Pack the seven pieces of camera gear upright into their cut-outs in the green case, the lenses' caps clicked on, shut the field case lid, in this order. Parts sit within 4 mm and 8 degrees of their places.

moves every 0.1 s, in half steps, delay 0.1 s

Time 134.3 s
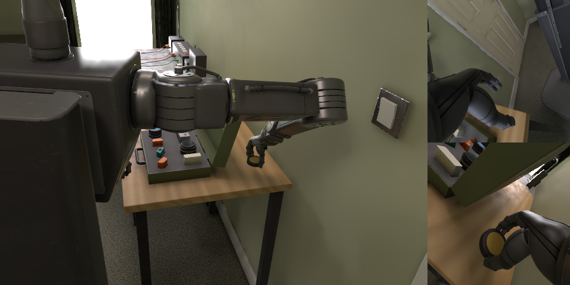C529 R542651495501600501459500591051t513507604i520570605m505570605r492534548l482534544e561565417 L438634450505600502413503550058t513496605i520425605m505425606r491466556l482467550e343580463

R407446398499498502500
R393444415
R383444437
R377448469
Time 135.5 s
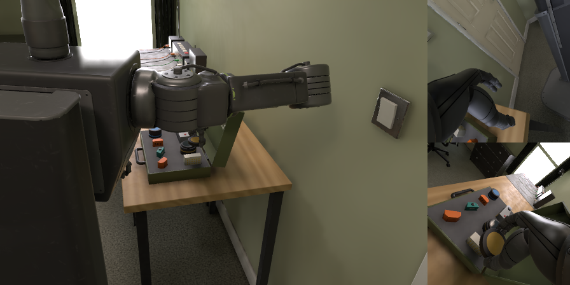C529 R492634499500600499457500590051t513507604i520570605m505570605r492534548l482534544e556561430 L438634450505600503413503550058t513496605i520425605m505425606r491466556l482467550e343580463

R458538604503490499500
R472550579503492499500e435520572
R485554548
R495544523
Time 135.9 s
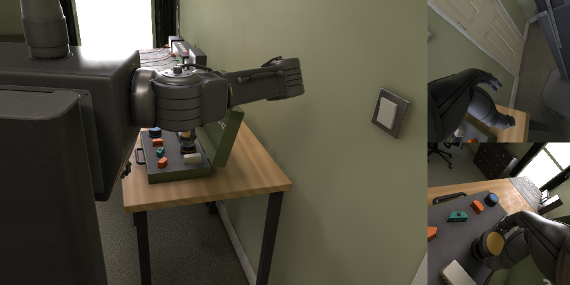C529 R484640516500600499452501588051t513507604i520570605m505570605r492534548l482534544e545563446 L437634450505600503413503550058t513496605i520425605m505425606r491466556l482467550e343580463

hold
R502510501
hold
hold
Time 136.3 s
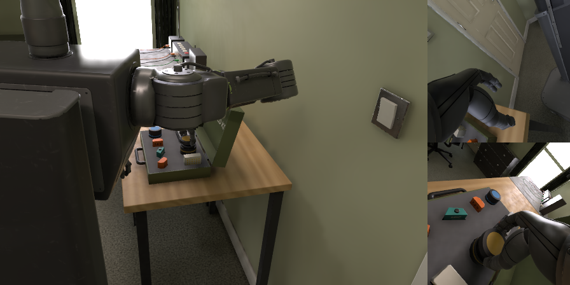C529 R484644518500600500452500588051t513507604i520570605m505570605r492534548l482534544e541565449 L437634450505600503413503550058t513496605i520425605m505425606r491466556l482467550e343580463

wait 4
R501500498
hold
hold
hold
